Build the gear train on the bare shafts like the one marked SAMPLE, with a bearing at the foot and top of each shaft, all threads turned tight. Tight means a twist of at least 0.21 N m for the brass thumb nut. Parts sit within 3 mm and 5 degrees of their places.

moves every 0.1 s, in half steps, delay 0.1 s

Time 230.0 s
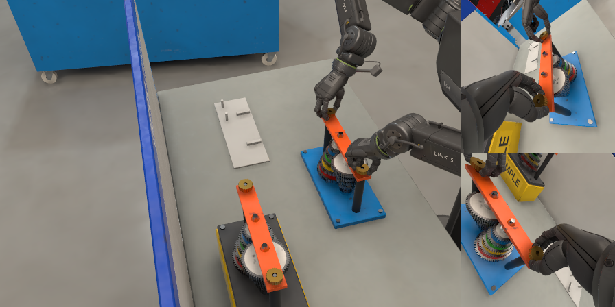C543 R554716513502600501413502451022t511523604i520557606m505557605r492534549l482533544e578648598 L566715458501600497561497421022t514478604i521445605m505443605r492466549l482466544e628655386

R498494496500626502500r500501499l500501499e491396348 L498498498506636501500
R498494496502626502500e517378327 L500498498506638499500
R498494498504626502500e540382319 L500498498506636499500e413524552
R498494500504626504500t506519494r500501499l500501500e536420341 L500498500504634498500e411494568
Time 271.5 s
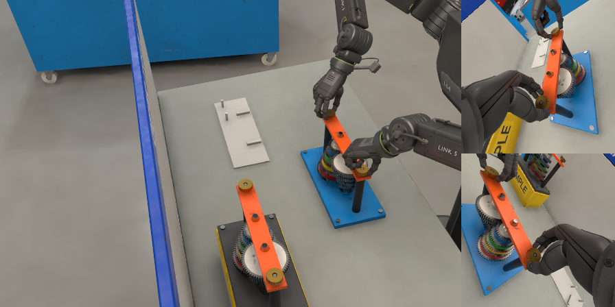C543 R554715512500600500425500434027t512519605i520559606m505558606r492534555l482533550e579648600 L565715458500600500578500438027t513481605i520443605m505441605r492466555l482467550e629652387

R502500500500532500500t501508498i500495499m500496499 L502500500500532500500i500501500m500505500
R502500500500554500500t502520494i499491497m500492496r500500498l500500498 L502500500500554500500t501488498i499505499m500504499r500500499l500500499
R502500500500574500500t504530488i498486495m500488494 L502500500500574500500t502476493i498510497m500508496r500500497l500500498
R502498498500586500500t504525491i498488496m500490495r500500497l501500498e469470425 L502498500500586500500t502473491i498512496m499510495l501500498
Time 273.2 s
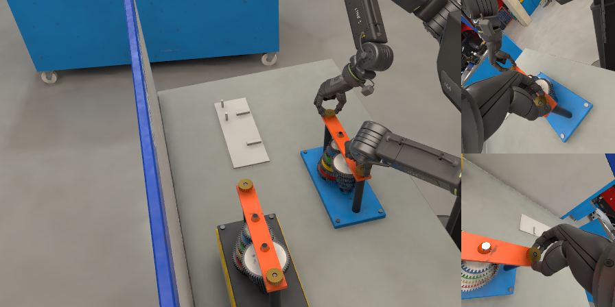C543 R554715513500600500403500526019t506524603i520557605m505555604r492534548l482534543e576631571 L566715458500600500491500400019t519478604i521447605m504445605r492465548l482466544e618663390

hold
Rt519524490m500492497r500501499 Lt488473489i499512496m500511495r500499500
Lt486475490i499511496m500510496
R499498492500524500500t518522491i498485494m500494497e510480463 L496500498500524502500t486477491i499509497m500509496
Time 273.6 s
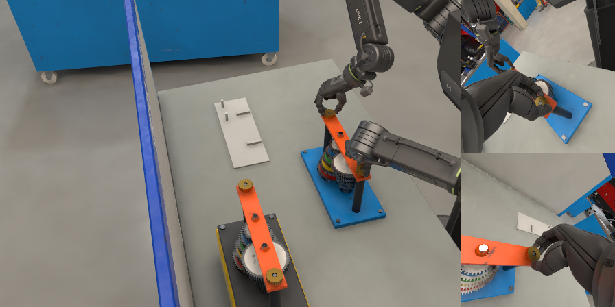C543 R554715513500600500404500529018t507525603i520557605m504553604r491535547l482535543e576630569 L566715459501600500488500401019t519478605i520447605m505445605r491464547l482465543e618663390

R499498492500568498500e530452404 L496500498500568502500t487479492i499508497m501508497
R499498492500584500500i498485495m500495498e539444385 L496498498500584502500i499507498e441500544
R497496490498564500500t518524490i497483494m500495498e533460413 L494498499500564500500t487480493m500507497
Rt508522491i498486496m500493497 L492498501500534500500t486479491i498506498m500510496
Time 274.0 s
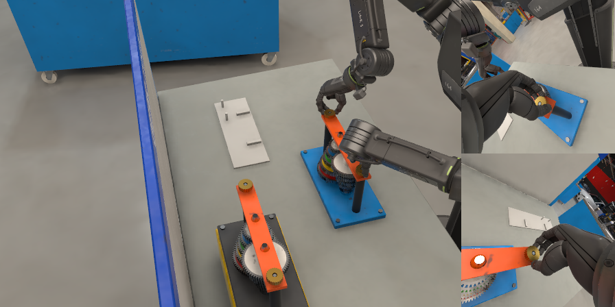C543 R555715514501600501415500553015t507526603i520557605m504551603r491536547l482535543e579625559 L567715458500600500462500407017t520477604i521449604m506445605r492464547l482465543e613664393

Lt485479491i498507497m500511495
R493498491498504500500t510523491i499482495m500490496 Lt495480492i498507497m499509496
Rt511521492m501491497 Lt495479492i499508497m498510496
Rt511518493i498484495 Lt494477491i499509497m499511496
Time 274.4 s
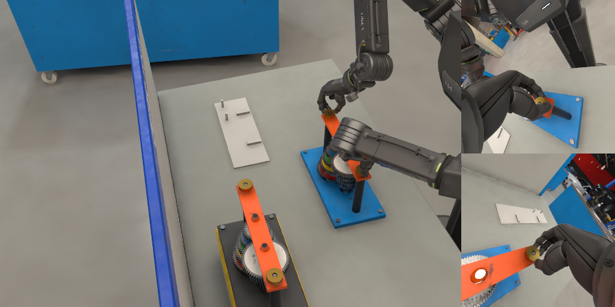C543 R555715514500600501424500565010t503531601i520557605m504551603r491536547l482535543e581622554 L567715458501600501449501414015t522474603i519449604m506445605r492464547l482465543e610664395

R493498489498498500500t512515495i498486496m500493497 Lt495483494i499508498m500509497
R493498489498490500500t511508498i498491497m500498499r500500501l500500501 Lt497495498i499502499m500503499
R493498489498478500500t510494502i499500499m501507501r500499505l500499503 Lt499502500i499499500m500499500
R493498489498446500500t510485503i499506500m501513502l501498506 L492500501t498502500i499499500m500499500
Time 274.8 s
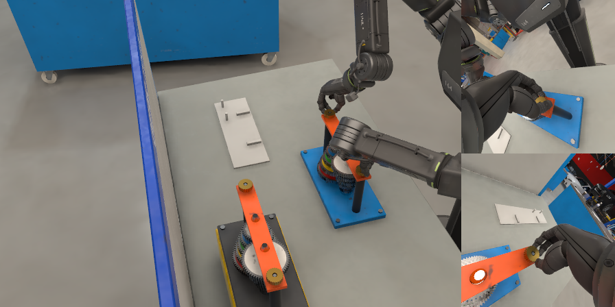C543 R555715514500600501424499565009t502531601i521556605m504550603r491536547l482535543e581622554 L567715458501600501449501414014t525473603i520449605m506445605r492464547l482465543e610664396

R495498491498416498500t511484503i500507500m501513502r500499506 Lt497502501i499499500m500498500
R498500496500394498500t512488502i500506500r500499504l500499503e487528611 Lt496502500i500499499m500498499
R504500502500384500500i500503500m500503500e473564650 Lt495506500i500496499m500495499r500501501l500501501
R506498505498380500500t501500500l500500501e469600672 Lt492510501i499493500m500492500r500500503l500500502
